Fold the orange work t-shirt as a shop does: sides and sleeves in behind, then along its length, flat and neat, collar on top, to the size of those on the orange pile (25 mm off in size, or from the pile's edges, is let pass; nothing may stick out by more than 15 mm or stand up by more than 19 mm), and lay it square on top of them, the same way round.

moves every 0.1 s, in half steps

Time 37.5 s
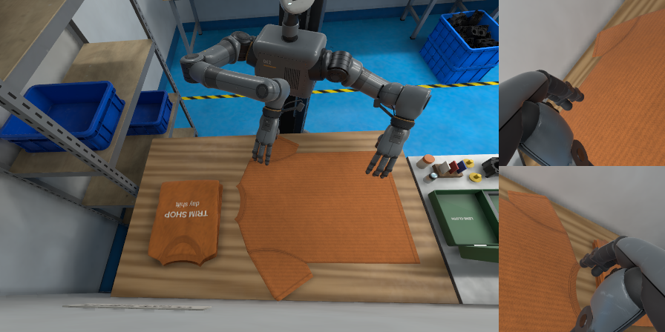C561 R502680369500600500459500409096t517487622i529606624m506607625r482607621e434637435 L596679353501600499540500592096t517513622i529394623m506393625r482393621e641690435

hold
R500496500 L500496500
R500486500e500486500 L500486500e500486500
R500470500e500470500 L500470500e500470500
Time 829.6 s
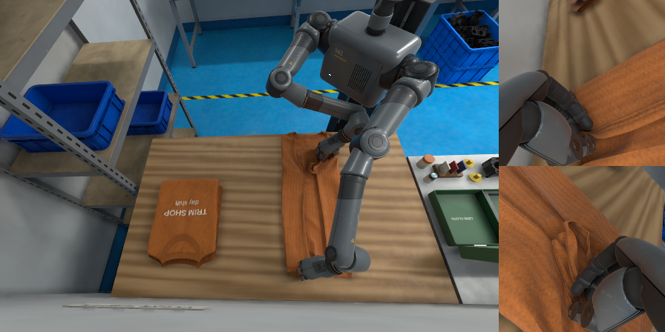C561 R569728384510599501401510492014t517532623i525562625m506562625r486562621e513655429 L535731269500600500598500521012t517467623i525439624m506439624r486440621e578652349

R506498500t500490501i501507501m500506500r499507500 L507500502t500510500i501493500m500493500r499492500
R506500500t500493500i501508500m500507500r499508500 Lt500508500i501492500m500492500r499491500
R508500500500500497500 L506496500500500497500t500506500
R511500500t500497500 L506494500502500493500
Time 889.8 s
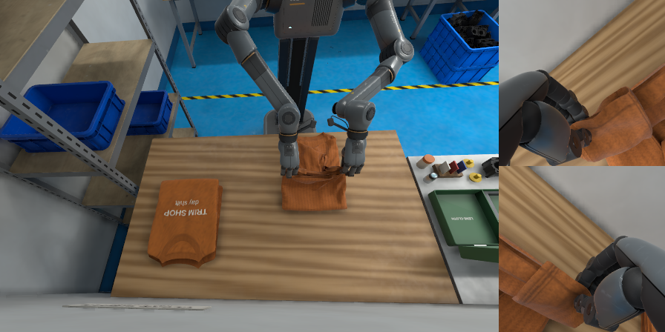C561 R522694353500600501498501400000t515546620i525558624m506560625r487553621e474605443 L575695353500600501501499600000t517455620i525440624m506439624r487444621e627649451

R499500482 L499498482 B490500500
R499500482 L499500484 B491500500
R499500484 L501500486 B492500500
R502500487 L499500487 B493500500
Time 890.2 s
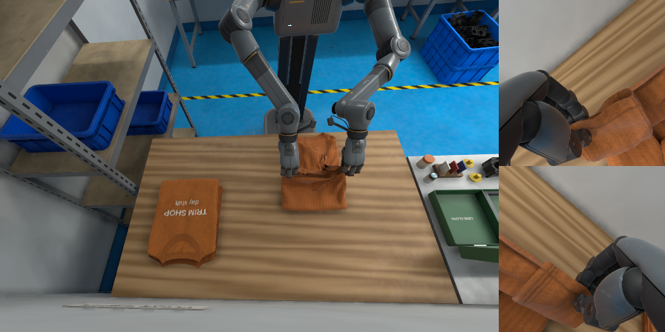C561 R522694353500600501499501400000t515546620i525558624m506560625r487553621e477607446 L575695353500600501501499600000t517455620i525440624m506439624r487444621e625648453

R500498489 L499500490 B495500500
R500498492 L500500492 B496500500
R499500493 L502500493 B497500500
hold
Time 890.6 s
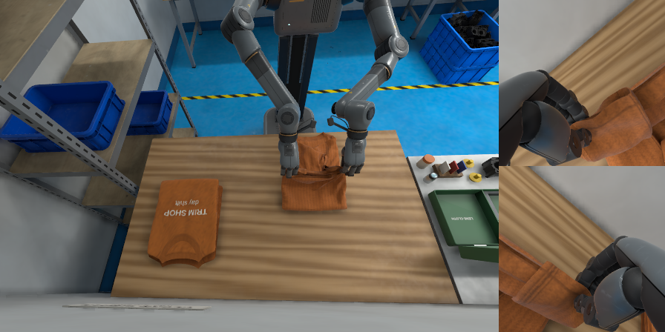C561 R522694353500600501499501400000t515546620i525558624m506560625r487553621e478608447 L575695353500600501502499600000t517455620i525440624m506439624r487444621e623648454

L499498499
hold
hold
hold
hold
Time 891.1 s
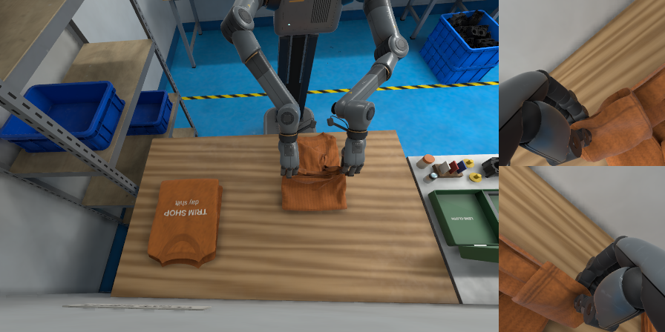C561 R522694353500600501499501400000t515546620i525558624m506560625r487553621e478608447 L574695353500600501501499600000t517455620i525440624m506439624r487444621e623647454

R500502508493500501500 L502504509493500501500
R499508517486500499500 L503508519486500502500
R502512526480500499500 L505512526482500501500
R503514530479500500500 L503512530479500500500
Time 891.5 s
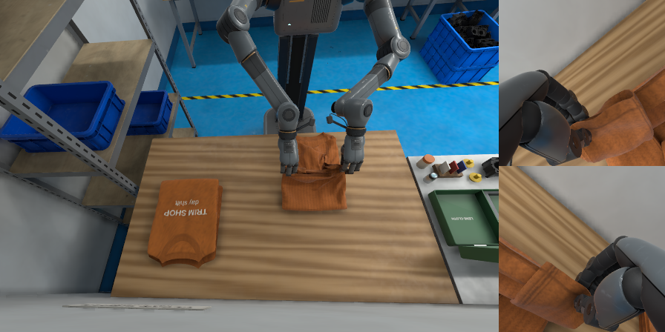C561 R522695355500600494498494400000t515546620i525558624m506560625r487553621e473609449 L575696355500600494501506600000t517455620i525440624m506439624r487444621e628652458

R503520533479498500500 L503518533479498500500t505470483
R503522536477498499500 L504522534477498502500
R503524538477500499500t507528483i498477490e467532511 L504524537477500502500m500513495
R504526540477500499500e474530513 L505526541479500500500t505470482i498523490r500501500e519522523
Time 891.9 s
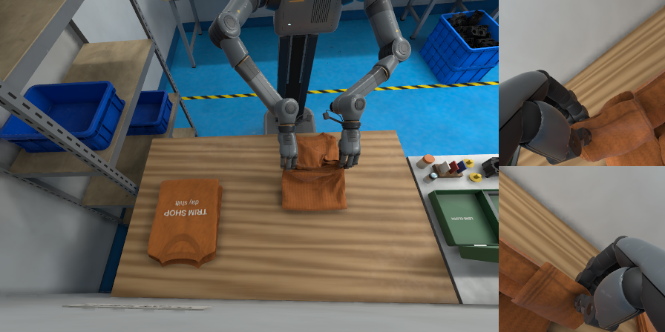C561 R523700363499597475499475403000t515546620i525558624m506560625r487553621e465615452 L576700363500597475501525597000t517454620i525440624m506438625r487444621e635659467

R505528541480498499500m500486494 L505528544482500501500e525530545
R505532544483498499500t507529483r500499500 L505532544483500502500m500514494e519536550
R504534545486500499500 L505536544486500502500r500501500
R502534544486500499500i498477489 L505534544487500501500
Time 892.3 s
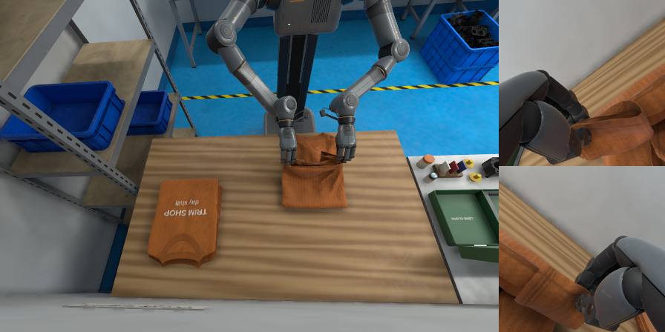C561 R523707372499593462499462407000t514547620i524558625m506560625r487553621e461622454 L577707372500593463501537593000t517454620i525440625m506439625r487445621e640666477

R502536544489500500500t508529483m500485493 L504536543489500500500
R504536543492500500500 L504536543489500500500
R504534540492500500500r500499500e501526504 L502536541492500500500
R501532537493500501500e501522504 L503534536493500501500
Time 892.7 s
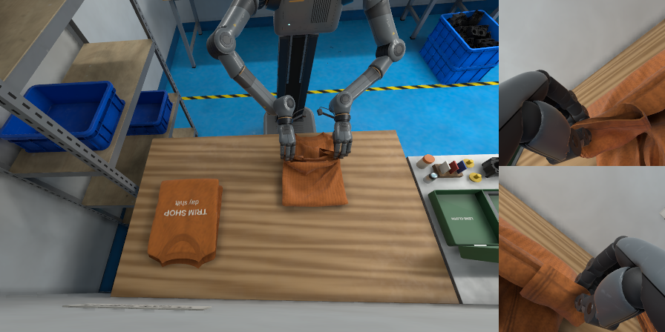C561 R524714380499590456499456410000t514547620i524558625m506560625r487553621e460629456 L577714380500590456501544590000t517454620i525440625m506438625r487446621e642671487

R501530531496500501500e500520506 L503530530i498524489
R502526526497500500500e501518504 L502526526
R501516516 L501514516
L500504506500500500500
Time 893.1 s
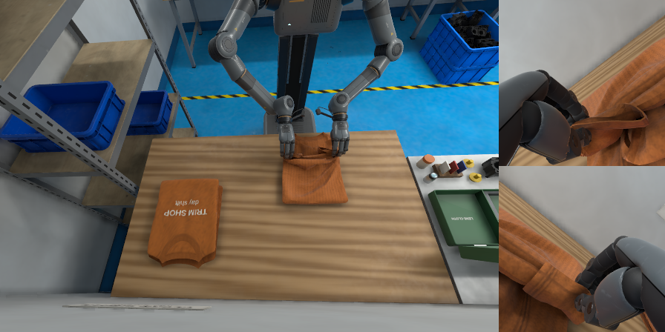C561 R524720386499588453499453412000t514547620i524558625m506560625r487552621e460633457 L578720386499589453501547589000t517454620i525440625m506438625r487446621e642674491

hold
hold
hold
hold
hold
hold
hold
L501500501
hold
hold
L500500500
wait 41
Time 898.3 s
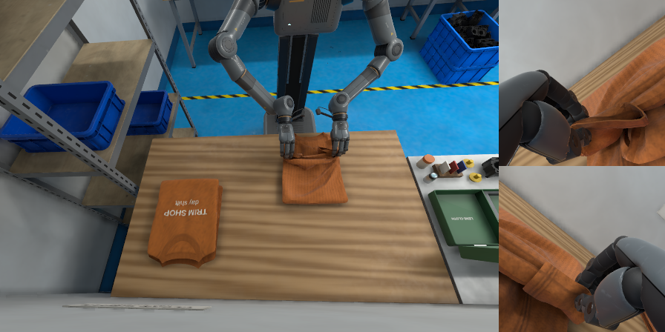C561 R524720386499588453499453412000t514547620i524558625m506560625r487552621e460633457 L578720387499589453501547589000t517454620i525440625m506438625r487446621e642674492

R501506510 L502506509
R500514521 L505514517
R502518528 L506518524497500500500
R501518531500498500500 L507518529
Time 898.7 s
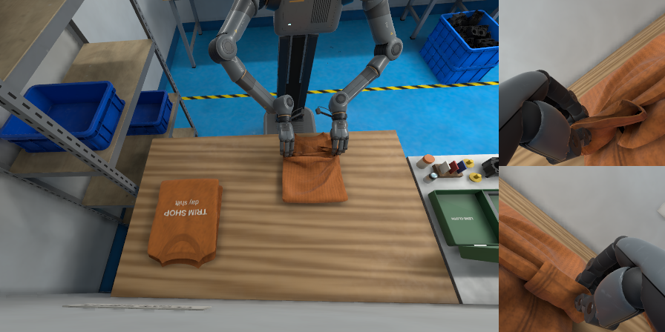C561 R525723391499588453499453412000t514547620i524558625m506560625r487552621e460635457 L579724391500588453501547588000t517454620i525440625m506438625r487446621e643674494

R500518533501498499500 L507518529500500500500
R501516531503500500500e500506503 L504516529503500500500e509498513
R502514528506500500500e499500501 L503514527506500500500
R502512526507500499500e499500501 L503512524508500500500
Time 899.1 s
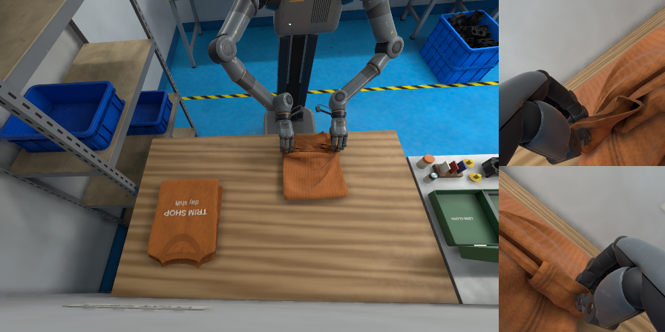C561 R525726397500590456500456410000t514547620i524558625m506560625r487552621e459637458 L580727397499589455501545589000t517454620i525440625m506438625r487446621e645674498

R500510524508500500500 L505508520508500500500
R502506517506500500500 L501504516507500499500
R501502510504500499500 L500504508
R500500503503500500500
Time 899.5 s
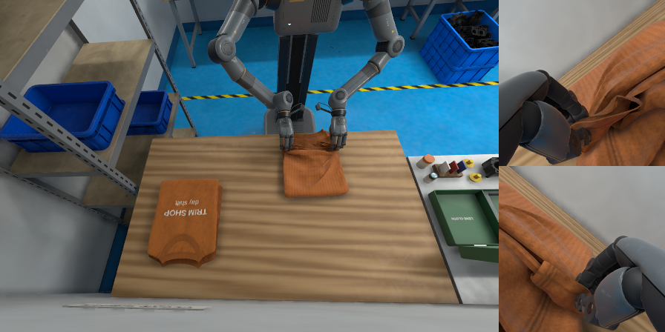C561 R525728401500591459499459409000t514547620i524558625m506560625r487552621e459637459 L580728399500591459501541591000t517454620i525440625m506438625r487446621e646674499

hold
R500500500
hold
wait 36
R500490500 L501496499
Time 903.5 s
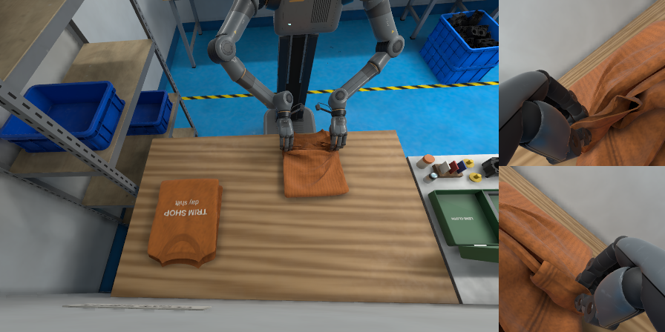C561 R525727401500591460500460409000t514547620i524558625m506560625r487552621e459637459 L580728399500591459501541591000t517454620i525440625m506438625r487446621e646674499

R500482500500502500500 L500492497501500501500
R500476500 L502488496
R500476503 L500486494
R500476506 L500484494
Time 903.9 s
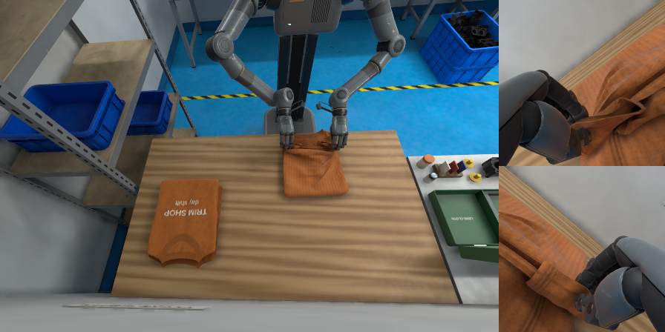C561 R525722401500591460499460409000t514547620i524558625m506560625r487552621e457634459 L580725398499591459501541591000t517454620i525440625m506438625r487446621e647673499

R501478507e496486498 L499484496
R502482511e497486497 L499488496
R501488516 L500490497501500499500
R500494511
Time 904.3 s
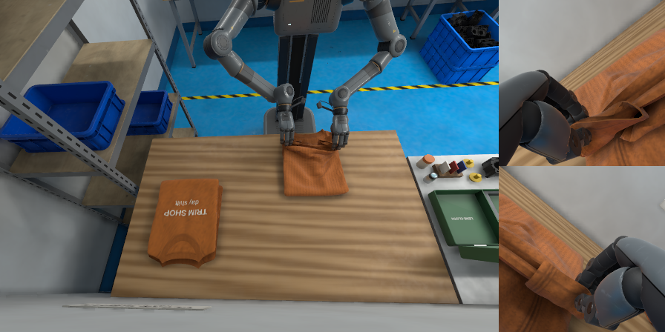C561 R525719403500591459499459409000t514547620i524558625m506560625r487552621e456632459 L580723397499592460501540592000t517454620i525440625m506439625r487446621e647673498

hold
hold
R501500501
hold
L500498500
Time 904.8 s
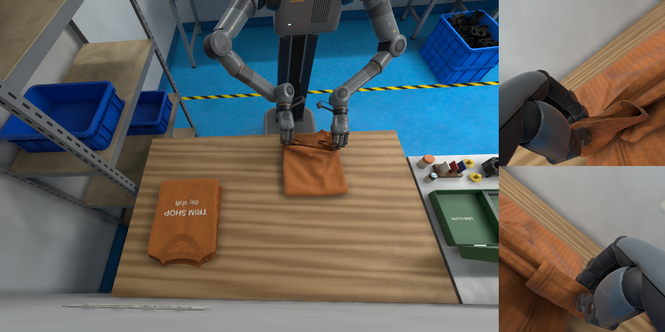C561 R525719404499591460499459409000t514547620i524558625m506560625r487552621e455632459 L580723397500592460501540592000t517454620i525440625m506439625r487446621e647673497

R500498503 L500494503
R501498507 L501488507499500501500
R500498511 L501486513
R500498511 L501488516
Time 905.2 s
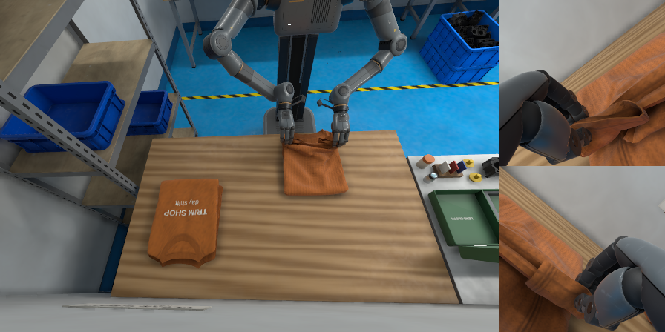C561 R526719405500591460499460409000t514547620i524558625m506560625r487552621e455632459 L580720399499591459501541591000t517454620i525440625m506439625r487446621e648672499

R500500511 L502492517
R500502511 L502498517
R500504511 L502500517
R501504510 L501500516
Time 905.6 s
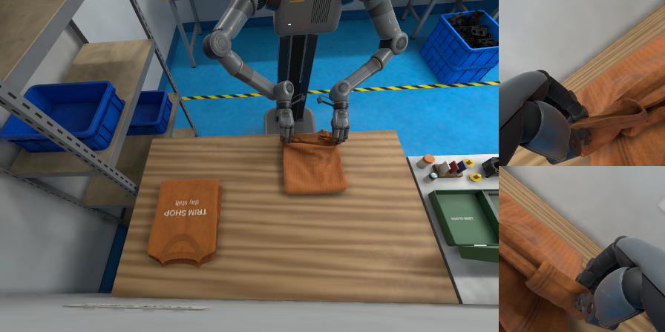C561 R525719407499591459499459409000t514547620i524558625m506560625r487552621e454632460 L580720403499591459501541591000t517454620i525440625m506439625r487446621e650672501

L501500510
hold
hold
hold
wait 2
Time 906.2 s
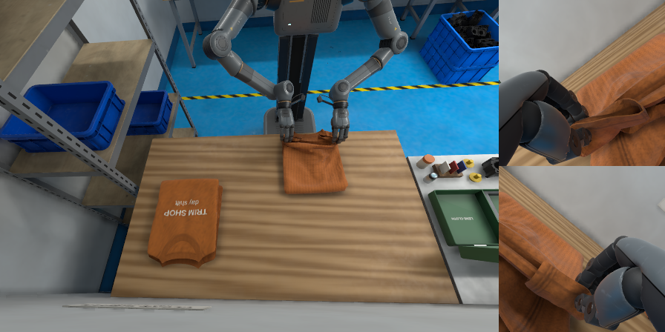C561 R526719408499591460499460409000t514547620i524558625m506560625r487552621e455633460 L581720404499591459501541591000t517454620i525440625m506439625r487446621e650672502

R499508501506500500500 L500506500506500500500e500494492
R499516501511500500500 L500514500511500498500e499494484
R500520500514500501500 L500520500514500498500e496496484
R500522500517500501500 L499524501518500499500
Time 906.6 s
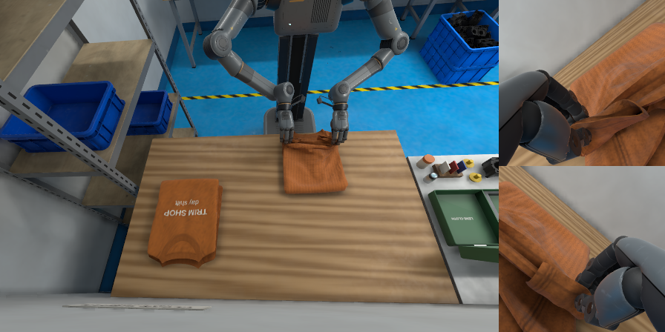C561 R525722408499594466499466406000t514547620i524558625m506560625r487552621e455632460 L581723404500594466501534594000t517454621i525440625m506439625r487446621e650671500

R500524503518500499500 L500524500520500501500
R500526503518500499500 L500524500518500499500t506469482
R500522500516498499500e507494493 L500522500517500498500
R500516500516498499500m500485493 L499516501516500499500t505470482
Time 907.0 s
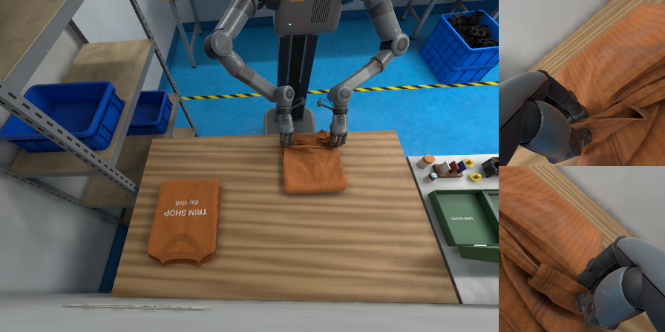C561 R526728409500598480499480402000t514547620i524558625m506560625r487552621e456632459 L581729404500598481501519598000t517454621i525440625m506438625r487446621e649671496

R500510503514500501500t506520490i499483492m500489495r500502500 L500510503514500501500t504479489i499518493m500511496r500498500
R498502504514500501500t504502499i499493497m500494497r500505500 L500502503513500499500t501497499i499508498m500505498r500496500
R500498506514500501500t502484503i500505500m500503499r499508499 L501500504513500499500t500514503i500497500m500498500r499491500
R500498506513500499500t503487504i500502500m500499499r499506500 L500500506514500501500t500513503i500499500m500502499r500495500
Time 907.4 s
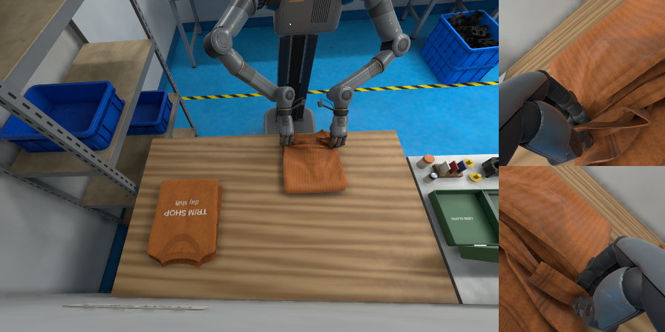C561 R526729410500600491499491400004t516539622i525559624m506560624r486558621e456629458 L581730406500600491501509600005t517461623i525440624m506438625r486440621e648670493

R498498504513500499500t502482503i501508500m500506500r499509500 L500498506514500501500t500518502i501493500m500495499r499492500
R500498503514500501500t501492501i500503500m500503500r500505500 L501496504513500499500t500507501i500497500m500499500r500499500
R501498504511500500500t500492500i501508500m500509500r499508500 L501498504513500499500t500507500i501492500m500494500r499494500
R501496504510500499500t499499500i500502500m500505500r500503500 L500498506510500499500t500501500i500495500m500498500r500498500
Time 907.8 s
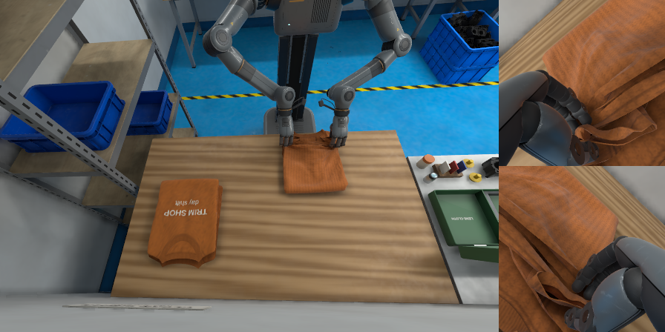C561 R526729411500600500500500400023t517527624i525566624m506567624r486566621e456627457 L581729407500600501501499600023t517473624i525433625m506434625r486434621e648668491

R500490503507500499500t499495500i501507500m500507500r499507500 L500490503507500499500t500506500i501490500m500493500r499493500
R500486500506500500500t500495500m500505500r499506500 L500484497i501491499m500494500r499494500
R499482493m500503500e503478494 L500480492503500500500i501495500
R499478484r500502500 L499480484i500501500
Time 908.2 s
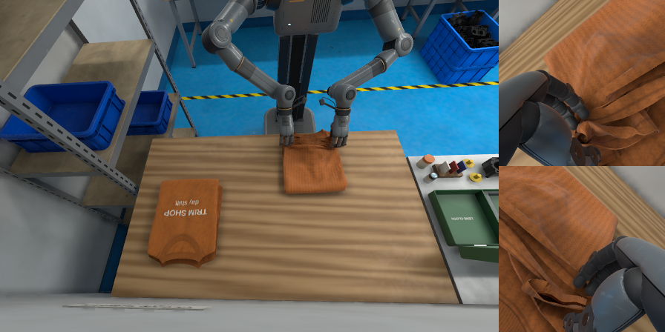C561 R526725411500600503499503400033t517522624i526571624m506572624r485572621e456623457 L581726406500600504501496600035t517478624i526424624m506428624r485428621e649667489

R500480476t500499500 L500480476e497488479
R498484472 L500484473i500503500e495488477
R499490482 L499490482
R500496494
